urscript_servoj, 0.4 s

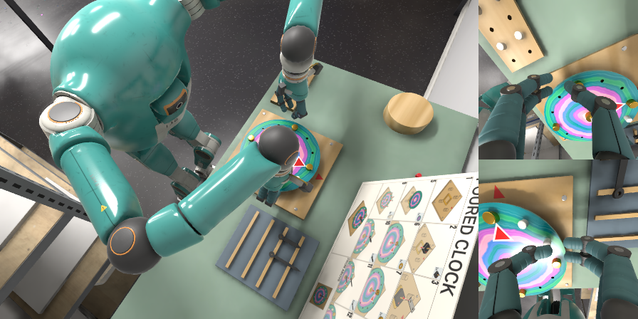R joints 109 54 -68 97 -85 94 -18, 520 -105 911, 0 2 -100, -9 -100 -2, 15, tips 0 -17 130, 12 15 130, -12 16 130. L joints 116 61 -75 110 -80 90 43, 465 115 926, 0 1 -100, 84 -54 0, 17, tips 0 18 145, 12 -16 146, -12 -16 146. Torso joints 393. Base. Camera 605 -329 1594, -27 33 -90, 88 46 -10
servoj([1.9050, 0.9478, -1.1908, 1.6849, -1.4875, 1.6368, -0.3155]) # right
rq_move(225) # right
set_thumb([0.000, -0.017, 0.130]) # right
set_index([0.012, 0.015, 0.130]) # right
set_middle([-0.012, 0.016, 0.130]) # right
servoj([2.0187, 1.0643, -1.3034, 1.9244, -1.3883, 1.5719, 0.7469]) # left
rq_move(221) # left
set_thumb([0.000, 0.018, 0.145]) # left
set_index([0.012, -0.016, 0.146]) # left
set_middle([-0.012, -0.016, 0.146]) # left
set_torso([0.393])
set_base([0.000, 0.000, 0.0000])

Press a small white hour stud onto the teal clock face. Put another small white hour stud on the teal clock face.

servoj([1.9049, 0.9478, -1.1897, 1.6850, -1.4913, 1.6332, -0.3160]) # right
set_thumb([0.000, -0.016, 0.129]) # right
set_middle([-0.012, 0.016, 0.131]) # right
servoj([1.9267, 1.3158, -1.3080, 2.0813, -1.4038, 1.5201, 1.0685]) # left
set_thumb([0.000, 0.017, 0.146]) # left
set_index([0.012, -0.017, 0.146]) # left
set_middle([-0.012, -0.015, 0.146]) # left
